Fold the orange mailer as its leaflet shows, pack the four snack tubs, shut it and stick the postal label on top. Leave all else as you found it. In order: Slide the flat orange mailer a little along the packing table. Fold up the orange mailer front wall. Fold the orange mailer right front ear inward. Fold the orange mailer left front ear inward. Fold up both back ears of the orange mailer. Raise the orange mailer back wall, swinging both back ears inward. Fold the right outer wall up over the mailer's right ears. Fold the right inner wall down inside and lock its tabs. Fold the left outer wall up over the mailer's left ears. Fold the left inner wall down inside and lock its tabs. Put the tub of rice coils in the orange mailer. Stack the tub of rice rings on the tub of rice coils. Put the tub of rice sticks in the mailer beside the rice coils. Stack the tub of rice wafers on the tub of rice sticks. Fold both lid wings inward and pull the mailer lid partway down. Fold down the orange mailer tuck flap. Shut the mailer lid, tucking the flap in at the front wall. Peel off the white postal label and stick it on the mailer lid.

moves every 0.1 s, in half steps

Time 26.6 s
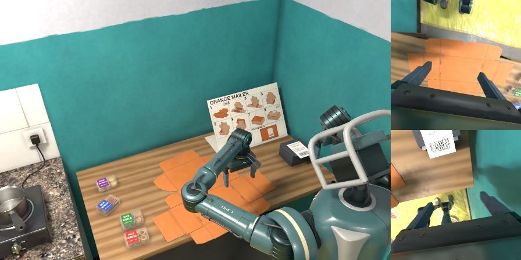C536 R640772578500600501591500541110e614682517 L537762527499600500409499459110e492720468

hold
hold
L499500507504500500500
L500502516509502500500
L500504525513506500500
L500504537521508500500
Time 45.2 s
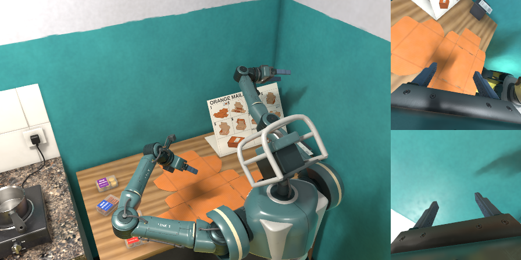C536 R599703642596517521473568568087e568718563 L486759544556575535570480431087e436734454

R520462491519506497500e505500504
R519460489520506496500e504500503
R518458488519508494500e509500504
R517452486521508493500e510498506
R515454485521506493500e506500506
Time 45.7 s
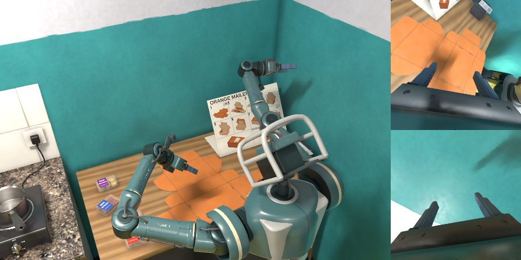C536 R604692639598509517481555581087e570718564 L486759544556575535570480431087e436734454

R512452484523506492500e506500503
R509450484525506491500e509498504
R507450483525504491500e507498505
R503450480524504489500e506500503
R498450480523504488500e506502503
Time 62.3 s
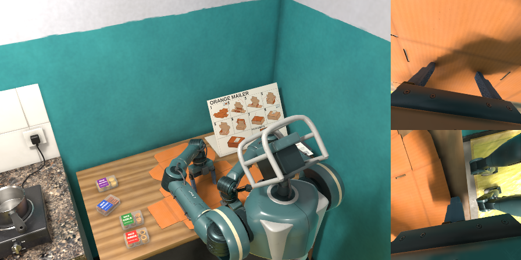C536 R533810529519595523547512413000e572743571 L502810567514595474586501551095e471742512

R492498507520512512500
R492496507525508516500
R493492508529502520500
R493484508527496524500
R491476509522488527500
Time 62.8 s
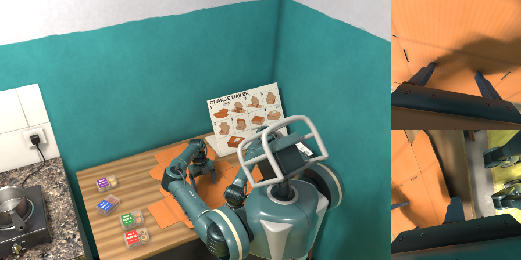C536 R533808530507591542541535416000e568738568 L502810567514595474586501551095e471742512

R491472512516482530500
R487472518511478528500
R484470525504480528500
R482470530500486525500
R477472538499492519500
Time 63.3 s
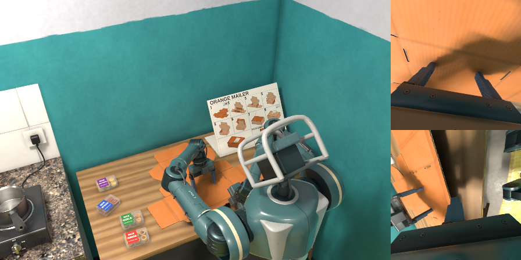C536 R530800534476585546544552427000e576732572 L502810567514596474586501551095e471742512

R474474544499496510500
R470478549
R468484554e531484511
R467494557
R466504559
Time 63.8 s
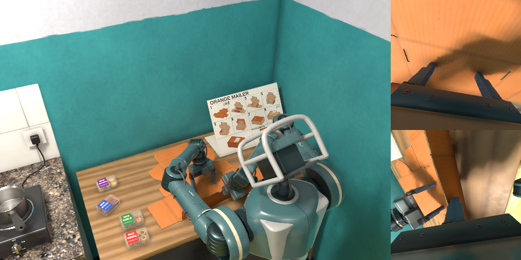C536 R522796547473585545543553427000e585728575 L502810567514596474586501551095e471742512

R466516559499500498500
R470528553498500496500
R475536546496502497500
R481536536496500497500
R489524522
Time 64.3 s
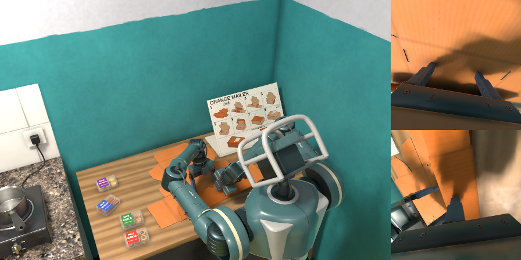C536 R516802557474586543544550426000e588733577 L502810567514596474586501551095e471742512

hold
hold
hold
hold
R510484490489502492500
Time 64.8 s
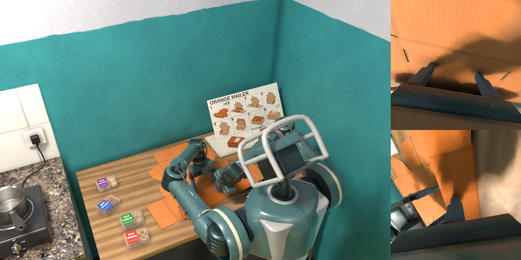C536 R516802557474587542544550425000e588733577 L502810567514596474586501551095e471742512

R526462468479502486500
R537462446475500484500
R547474436474500482500
R565498453475500484500e535498510
R585522481476500486500e564512517
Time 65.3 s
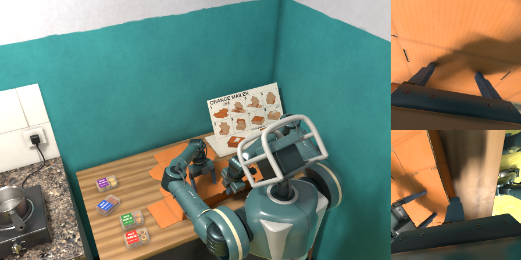C536 R527795545486596524549527417000e593730578 L502810567514595474586501551095e471742512

R591538503476500486500e584524520
R590542515475500484500
R585544526476500486500
R578542535480500488500
R553528535495500496500
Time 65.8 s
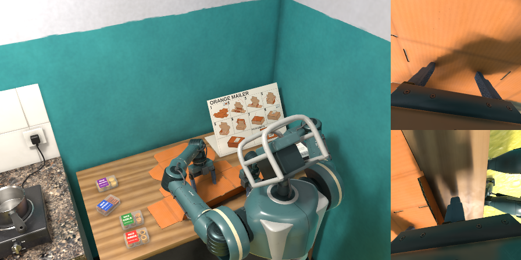C536 R552807550498600502551502414000e618738581 L502810567514595474586501551095e471742512

R527512533512500505500
R516504530519500510500
R515504531520500512500
R509502534518500513500
R500502534517500511500
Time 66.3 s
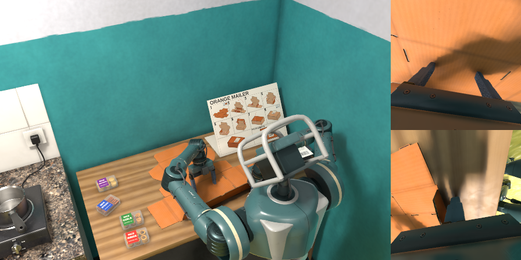C536 R556808558489598517550520416000e629739579 L502810567514595474586501551095e471742512

R496502534518500508500
R494502535516500509510
R490500535e510496497
R483500532499500498521
R475500525488502491500
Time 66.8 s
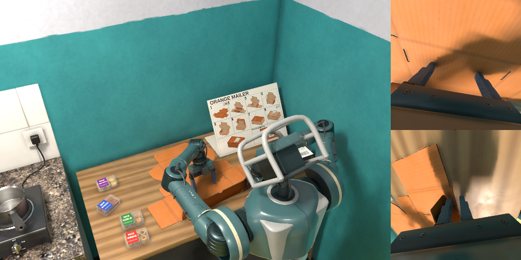C536 R554808567486596525549529418022e631739579 L502810567514595474586501551095e471742512

R470498516477502487517
R469498506477500487500
R468498499484500491518
R471500493
R475498491503500501517
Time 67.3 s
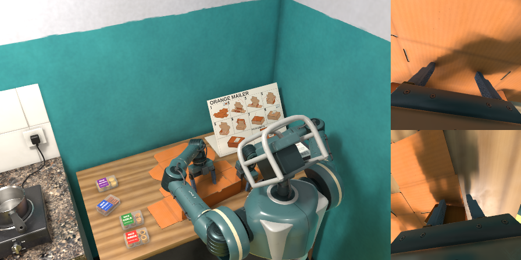C536 R546807567493599512550514414053e621738581 L502810567514595474586501551095e471742512

R477498487507498505500
R476496486507498505512
R478498485504500503500
R477498483499500503494
R475500484489500508500
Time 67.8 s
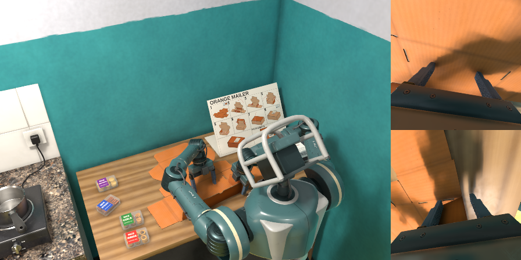C536 R540806563489598515550518415063e615738581 L502810567514595474586501551095e471742512

R473502485476500515485e516512500
R474502487469498519500
R476502486469496519482
R479502486468496520500
R482502487469494519490
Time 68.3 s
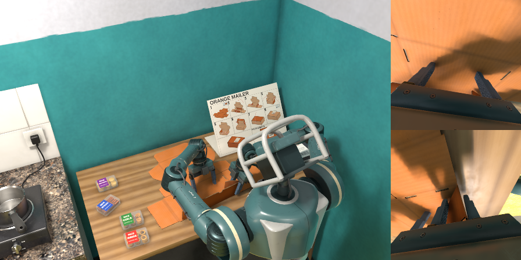C536 R534806559474596490549505413037e621743581 L502810567514595474586501551095e471742512

R485502485477496520490
R489502483485498518490
R494502485492500511490
R500502488497500504490
R502504492501500497500
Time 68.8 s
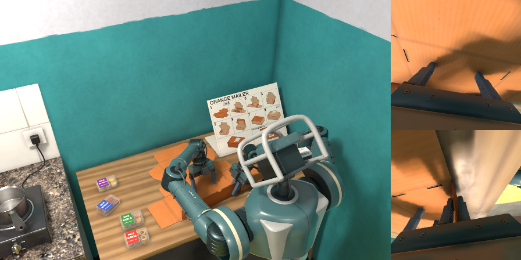C536 R532806555462590479551501414012e626748580 L502810567514595474586501551095e471742512

R504504495503500494497
hold
hold
hold
L502484492504524495487
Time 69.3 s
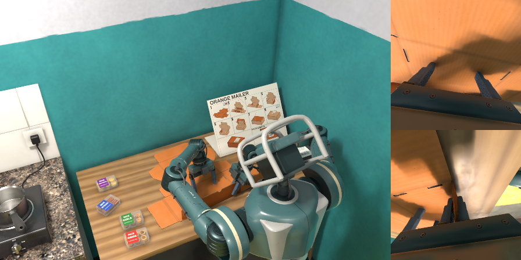C536 R532806555463591481550502413010e625747580 L502810567514595474587501549095e471742512

R504504495498498496496 L501450481509548495474e482460485
R503504496498498496509 L488432466513556495500
R503504496 L476440447513556495472
L465452437511556496500
L463456432512556498477
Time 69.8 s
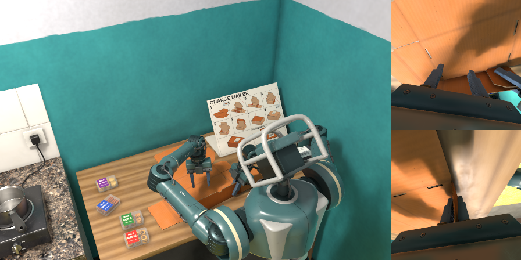C536 R532807555464591480551501414010e625747580 L497796554505598479600494498054e460731502

L463458429512556498500
L463460429511556496481
L470466428510554497500
L482474425511554499482
L500486425511556499500
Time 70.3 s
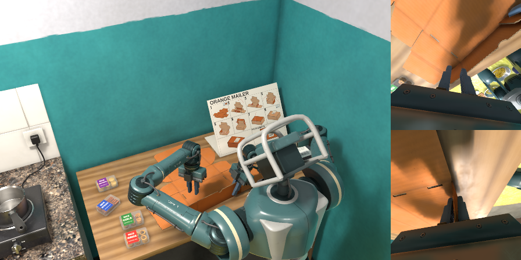C536 R532807555464591480551501414010e625747580 L489786535500599490585495448018e446726482

L515496423510556497486e472496436
L526508422510554497500
L531518424510552497491
L524544444508540498500
L512570464504526500500
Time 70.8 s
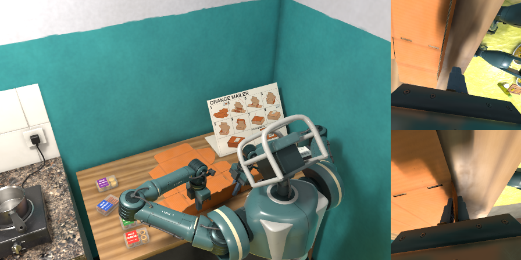C536 R532807555464591480551501414010e625747580 L495793516499600500554500416000e439728468

R500504500 L500592484502512499500
L489594497500502500513e492542502
L464562501e489526481
L442524502500500500526e489510458
L440504512
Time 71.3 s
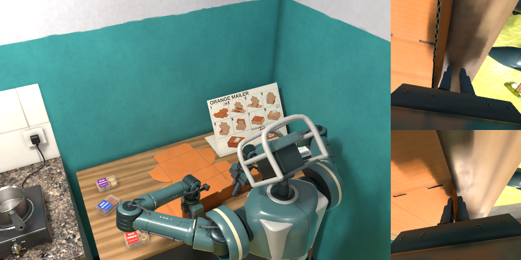C536 R532807555464591479551500414010e625747580 L487808516500600500551500414022e437737463

L454498528500500500521
L471498539
L485498543500500500517
L503500544
L517500543500500500514
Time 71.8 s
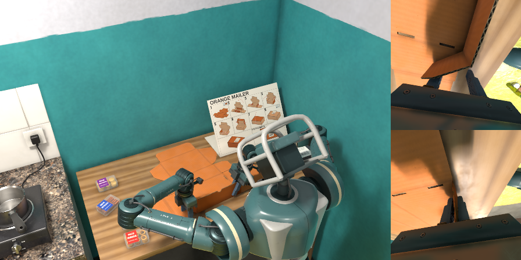C536 R532807555464591480551500414010e625747580 L482808526500600499551499414055e438737467

L527500537
L532500530
L535500526500500500497
L533500523500500500488
L529500520
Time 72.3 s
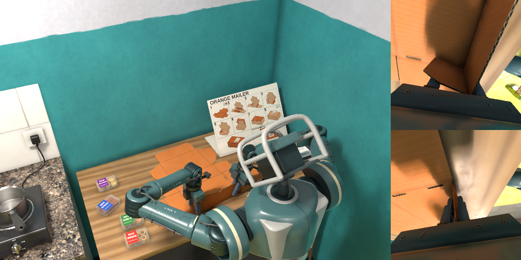C536 R532807555465591479551500414010e625747580 L491808534500600499551499414049e442737478

L527500517502500499487
L527500515e513494525
L525500512500500500484
L524500510
L522500506502500499485
